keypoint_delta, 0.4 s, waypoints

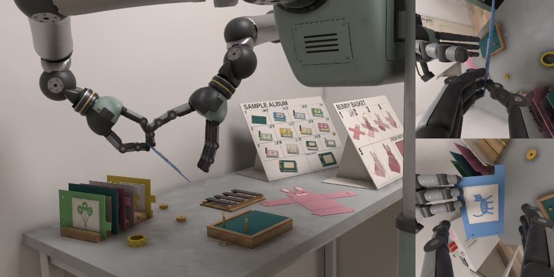R -69 156 1008, -62 77 -17, 74 64 20, 126, tips 0 -75 145, 23 74 147, 0 74 147, -23 74 147. L -149 152 1044, 76 62 20, -60 78 -17, 0, tips 0 8 144, 23 -6 146, 0 -6 146, -23 -6 146. Base. Camera 376, -1 14 99, 100 4 0

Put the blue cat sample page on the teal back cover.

R487527496504491500474487494t500511500i500489500m500489500r500489500 L500500500497504499502496500t500484492i500508496m500509496r500508496 B500500500
